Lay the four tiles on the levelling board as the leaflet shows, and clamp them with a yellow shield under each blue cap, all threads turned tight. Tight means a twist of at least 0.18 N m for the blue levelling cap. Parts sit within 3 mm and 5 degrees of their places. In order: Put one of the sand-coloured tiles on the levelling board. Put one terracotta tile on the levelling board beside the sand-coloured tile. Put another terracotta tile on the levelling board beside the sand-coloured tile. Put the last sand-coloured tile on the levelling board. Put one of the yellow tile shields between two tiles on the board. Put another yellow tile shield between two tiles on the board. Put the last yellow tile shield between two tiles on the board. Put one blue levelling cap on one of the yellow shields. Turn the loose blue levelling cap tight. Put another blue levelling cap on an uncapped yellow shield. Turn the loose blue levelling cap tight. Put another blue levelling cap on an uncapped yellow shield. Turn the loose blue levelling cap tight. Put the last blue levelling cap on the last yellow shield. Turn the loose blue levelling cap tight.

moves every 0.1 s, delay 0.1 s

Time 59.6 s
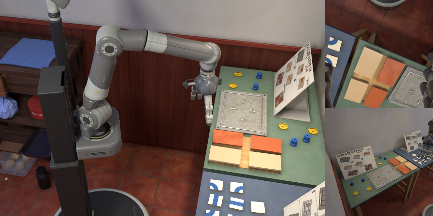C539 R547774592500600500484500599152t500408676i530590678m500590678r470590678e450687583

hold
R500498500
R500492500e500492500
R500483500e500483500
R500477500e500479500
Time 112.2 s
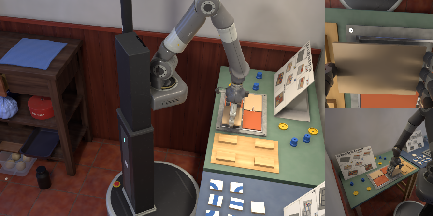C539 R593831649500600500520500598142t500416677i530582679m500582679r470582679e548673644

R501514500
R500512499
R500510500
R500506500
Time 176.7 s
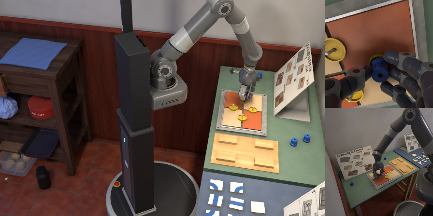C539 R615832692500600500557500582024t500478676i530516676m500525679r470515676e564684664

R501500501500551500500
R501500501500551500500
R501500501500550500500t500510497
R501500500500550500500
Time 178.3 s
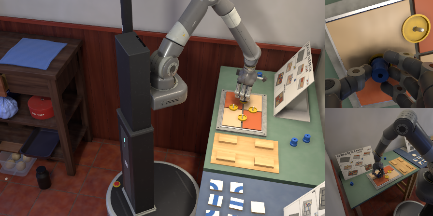C539 R616833692500600500443500418024t500478675i530516676m500525679r470515676e553688698

R500500498499550500500
R500500499500551500500
R500500499500550500500
R500500499500538500500
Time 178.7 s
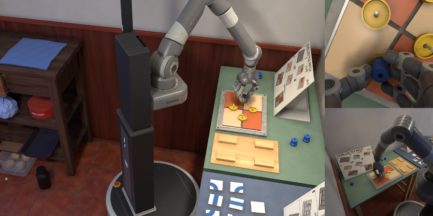C539 R616833692500600500402500482024t500478675i530516676m500525679r470515676e550692707

R499500499500518500500t500509497m500487496
hold
hold
hold
Rt500505498m500493498
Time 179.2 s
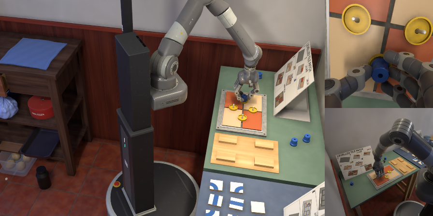C539 R616833692500600500400500507024t500478676i530516676m500525679r470515676e548695712

Rt500501500m500500501
Rt500499500i500502500m500502500r500502500
R500500500t500497500i500503500m500503500r500503500
Rt500496499i500505500m500504499r500505500
Rt500494500i500508501m500505500r500509501
Ri500508501m500502499r500509501
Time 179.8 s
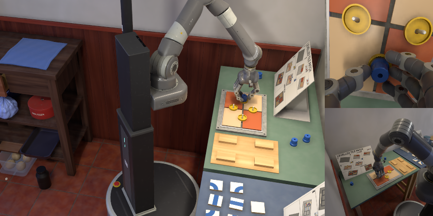C539 R616833692500600500400500507032t500474675i530520676m500529679r470518676e548695712

Ri500507502m500499500r500508502
hold
Rr500503501
R500500500500488500500
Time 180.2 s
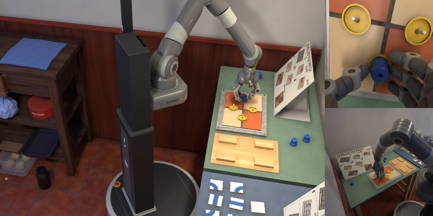C539 R616833692500600500400500507036t500470676i530527678m500529678r470527678e548695712

R499500500500468500500i500501500
R499500501500454500500r500501500
R499499501500450500500
R499499501500449500500
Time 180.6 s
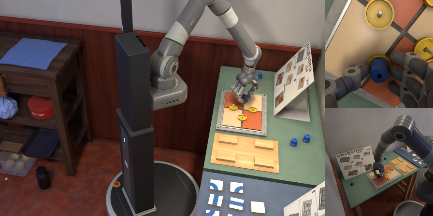C539 R616833692500600500410500456036t500470676i530528678m500529678r470528678e550692707

R499500500500449500500
R499500499500450500500
R499499499500450500500
R499500499501450501500
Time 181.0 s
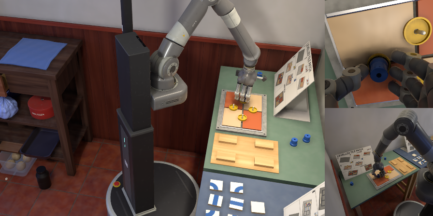C539 R615833692500600499468499405036t500470676i530528678m500529678r470528678e553688697

R499500499501450501500
R500500498500450500500e507494476
R499499498500450500500
R500499498500450500500
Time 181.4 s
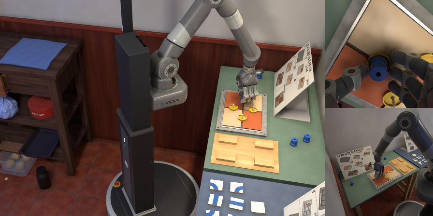C539 R615833692500600499544500410036t500470676i530528678m500529678r470528678e556685688

R501500498500450500500
R502500498500450501500
R502500498500450501500
R502500499501450501500
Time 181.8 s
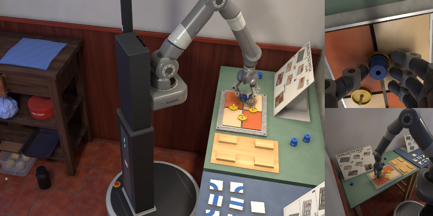C539 R616833691500600499595500468036t500470676i530528678m500529678r470528678e559684679

R502500499501450500500
R503500500500450500500
R503500501500450500500
R503500501500450501500
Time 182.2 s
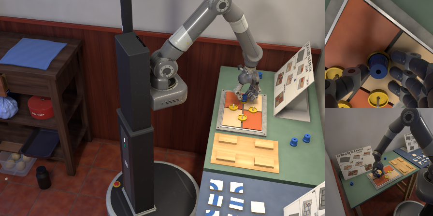C539 R617833691500600499590500544036t500470676i530528678m500529678r470528678e562684671

R502500501500450501500
R502500502500450500500
R502500503500450500500
R501500503500450500500
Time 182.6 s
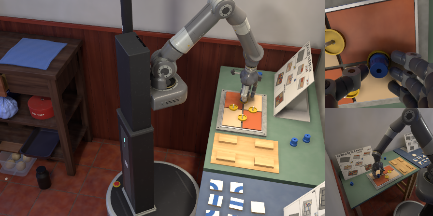C539 R618833691500600499533501595036t500470676i530528678m500529678r470528678e565685663

R501500503501450500500
R500500504500450501500
R499500504500450500500
R498500504500450500500
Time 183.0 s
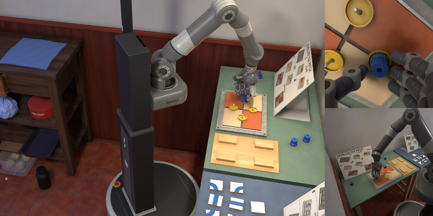C539 R618833693500600499456500590036t500470676i530528678m500529678r470528678e568687656

R497500503500450500500
R496500503500450500500
R495500502500450501500
R496500501500450501500
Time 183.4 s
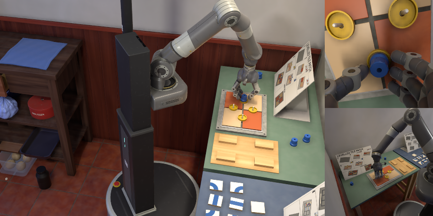C539 R616833695500600500406500533036t500470676i530528678m500529678r470528678e570689650

R496500500500450500500
R496500499501461500500
R498500499501482500500
R500500500500496500500
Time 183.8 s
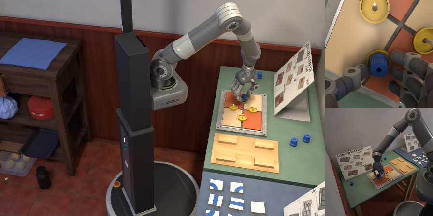C539 R615833694500600500405500470036t500470676i530528678m500529678r470528678e571691644

R500500501
hold
Rt500505500i500495500m500494499r500495500
hold
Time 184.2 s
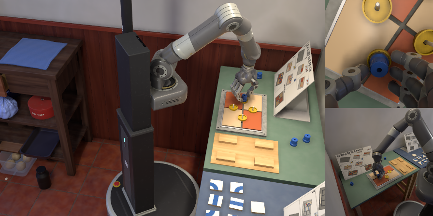C539 R615833694500600500405500469035t500470676i530528678m500529678r470528678e571691644

Rt500505500i500495500m500494500
Rt500505500i500495500m500495500r500495500
Rt500505500i500495500m500496500r500495500
Rt500501500i500495500m500495500
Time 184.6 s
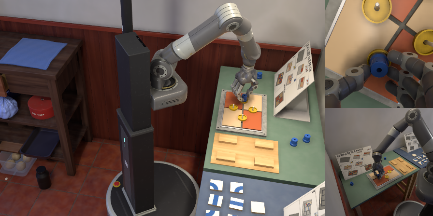C539 R615833694500600500405500469024t500475676i530522678m500522678r470522678e571691644

Rt500499500i500495500m500500499r500495500
Ri500495500r500495500
Ri500495500r500495500
Ri500495500r500495500
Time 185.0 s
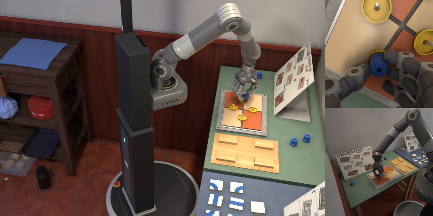C539 R615833694500600500405500469024t500475676i530516678m500522678r470517678e571691644

Ri500495500m500501501r500495500
Ri500495500r500495500
Ri500494500r500495500
Rr500495500
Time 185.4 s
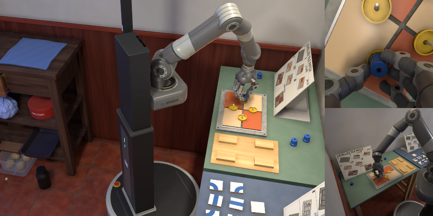C539 R615833694500600500405500469026t500475676i530512679m500523678r470511678e571691644

Rt500505498i500497498m500497499r500499499
Rt500513496i500494497m500493498r500496498
Rt500519492i500491495m500490496r500494496
Rt500516494m500492497r500495497
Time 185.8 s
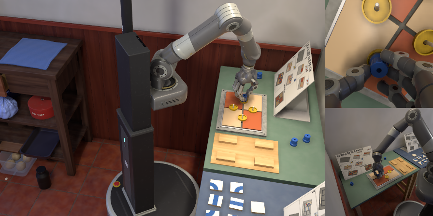C539 R615833694500600500405500469021t500477675i530511678m500522678r470507677e571691644

R500500500500512500500t500517493i500489495m500491497r500496498
R502500501500534500500t500516494
R504500500500549500500t500519492i500488494m500489496r500498499
R504500500500553500500t500521491i500487494m500488496r500497499
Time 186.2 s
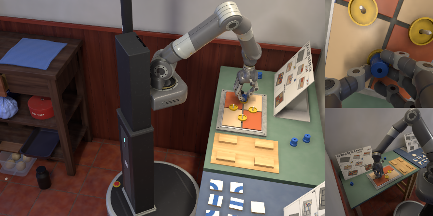C539 R616833694500600500400500503020t500478675i530511678m500521678r470502674e571691646

R504500499501553499500t500523489i500485493m500486495r500496498
R504499498501553499500t500523490
R503499497500553499500
R503500497500553499500
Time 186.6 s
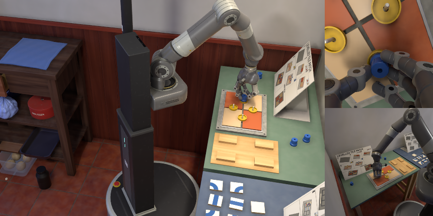C539 R618833693499600500434499575019t500479675i530511678m500521678r470499672e569689652

R502499496500553499500
R501499496500553499500
R500499496500553499500
R499499496500553499500
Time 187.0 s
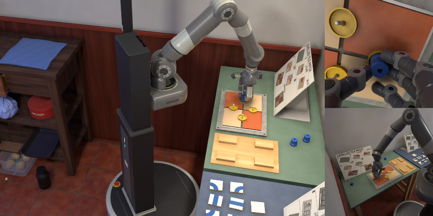C539 R618834692500600501510499600019t500479675i530511678m500521678r470498672e567686659

R498499496499553500500
R498499496499552500500
R497499497499552499500
R496499498499553499500
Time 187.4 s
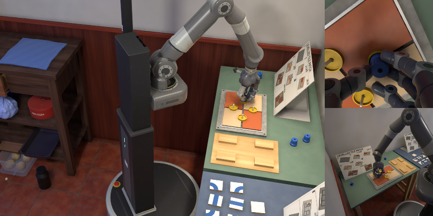C539 R617834690500600501579499561019t500479675i530511678m500522678r470498672e564685666

R496499498499553500500
R496499499499553500500
R496499500499553500500
R496499501500552501500
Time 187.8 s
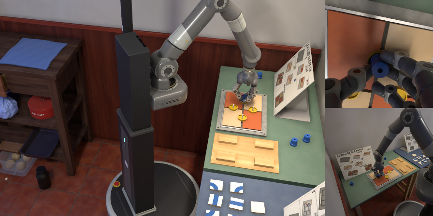C539 R615834690501600500599499483019t500479675i530511678m500522678r470498672e560683675

R496499502500552501500e494500518
R496499503499553500500e493501520
R497499503499553500500e492503522
R498499504500553501500
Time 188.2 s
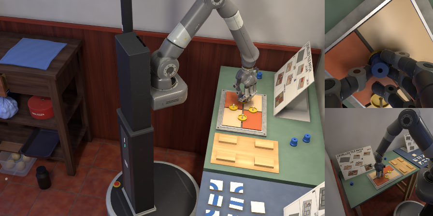C539 R613834691501600499555499417019t500479675i530511678m500522678r470498672e557683683

R498499504501553501500
R499499504500552501500
R500499504500552501500
R501499504501553500500
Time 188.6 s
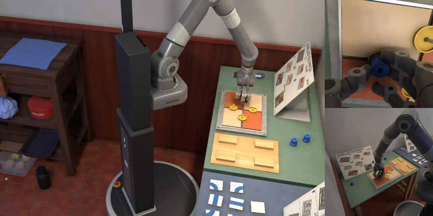C539 R613834693500600499477499403019t500479675i530511678m500522678r470498672e554686694

R501499504501553500500
R502499503500552500500
R503499503500553500500
R503499502501553500500
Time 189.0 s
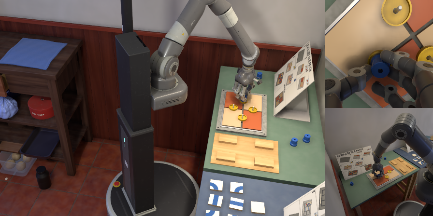C539 R615834694500600499413500450020t500480675i530510678m500523678r470498672e550691705

R503499501501553500500t500520491m500483494
R502499501501553500500i500491495m500481493
R501499501501541500500i500494497
R499499503500520500500i500498498m500479492
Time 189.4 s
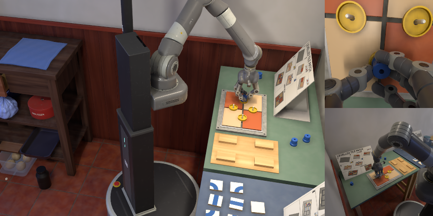C539 R617834694500600500403500526020t500481674i530501675m500525678r470498672e547698715

R498498503i500500499e496504507
Re497502504
Ri500501500m500478492
Rt500510496m500489497
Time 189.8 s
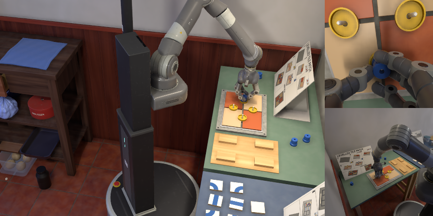C539 R617834694500600500406500535020t500482674i530500674m500525678r470498672e547700718

Rt500499500i500500499m500499500
Rt500498500i500502500m500501500r500502500
Rt500497500i500503500m500502500r500503500
Rt500497500i500505501m500503500r500505501
R499499504t500492500i500517502m500508500r500515503
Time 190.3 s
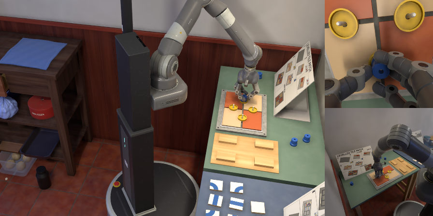C539 R617834694500600500407500536026t500478675i530501674m500527679r470500672e546700718

Rt500484500i500527502m500511499r500524504
Rt500486501i500530503m500506500r500525504
Rt500494501i500528503m500501500r500518503
Rt500500501i500514502m500496500r500510502
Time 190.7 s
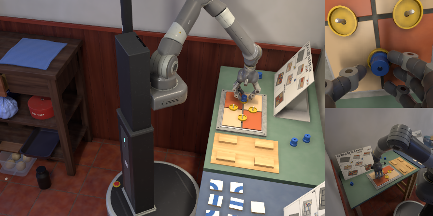C539 R617834695500600500407500536048t500465675i530526676m500536678r470524677e546700719

R499497499i500503501r500505501e498501502
R499489499i500497501e492501506
R502483495500496500500e493497502
R506479486500488500500m500499500r500501500e501489489
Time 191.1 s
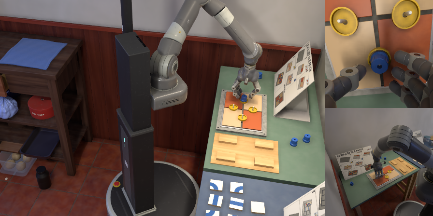C539 R617831694500600500406500535043t500466676i530533678m500532678r470531678e544700720

R513482472500476501500
R520490458500464501500
R524497450500457500500
R524499447500455500500
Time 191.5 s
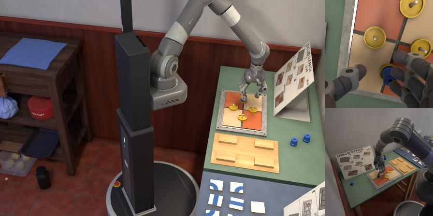C539 R624825680500600500400500492042t500466676i530532678m500532678r470531678e550695710

R523499447500455500500
R524499448500454500500
R527499449500453500500
R533500451500453499500
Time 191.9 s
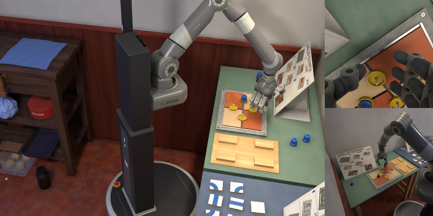C539 R635824657499600500430499428042t500466676i530532678m500532678r470531678e564692690

R538500454500452499500
R544500460500451500500
R548500465500452500500
R550500467501452499500
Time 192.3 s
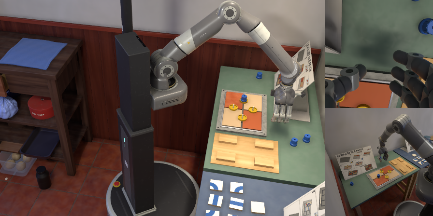C539 R653824638499600499498499400042t500466676i530532678m500532678r470531678e576698670

R549500468501454499500
R546500470500457499500
R542501474500461499500
R536505478500466499500
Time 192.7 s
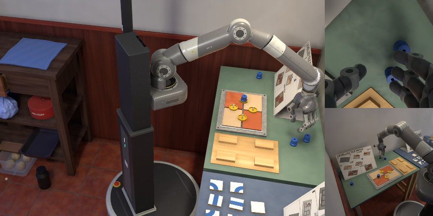C539 R674824624499600499562500422042t500466676i530532678m500532678r470531678e588712653

R529510482500472499500
R517515490500484499500
R506516498500495499500
R501509501
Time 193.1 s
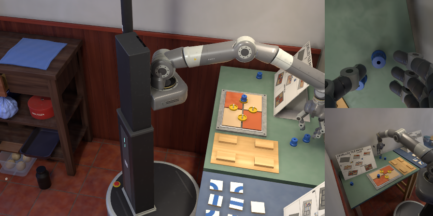C539 R685829617499600500585500447042t500466676i530532678m500532678r470531678e594729643

hold
hold
R500505501
R500511501500499500500
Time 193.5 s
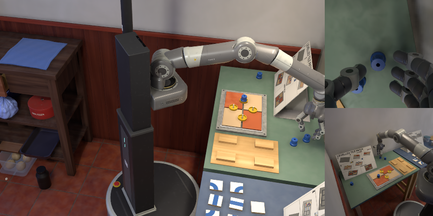C539 R685831617500600499585500447042t500466676i530532678m500532678r470531678e594731643

R500516501
R500517500501500500500
R499515500
R500510500
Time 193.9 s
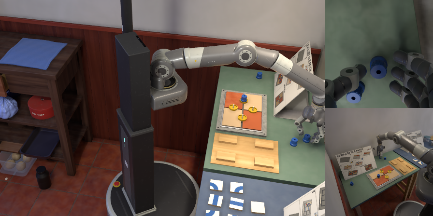C539 R685838617500600500585500447042t500466676i530532678m500532678r470531678e595734642

hold
R500501500
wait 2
Rt500508500i500491500m500491500r500492500
Rt500502500i500498500m500499500r500499500
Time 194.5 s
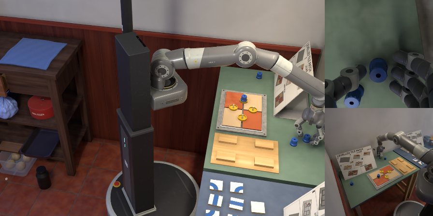C539 R685840617500600500585500447042t500466676i530532678m500532678r470531678e596736642

Rt500511497i500494498m500494498r500495498
Rt500505500i500494500m500494500r500495500
Ri500495500m500495500r500496500
Rt500499501m500501501
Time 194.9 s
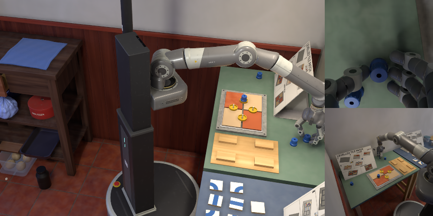C539 R685840617500600500585500447028t500474675i530525677m500526677r470526677e596736642

Rt500497501i500496500r500496501
hold
Rt500502500i500499500m500498500r500499500
Rt500513496i500495498m500492498r500496498
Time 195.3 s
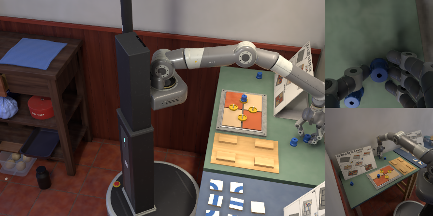C539 R685840617500600500585500447031t500473676i530521678m500526678r470522678e596736642

Rt500504500i500499500m500496500r500498500
Rt500502500i500499500r500499500
Rt500509497i500496499m500492498r500495499
Rt500519492i500491496m500487495r500491496
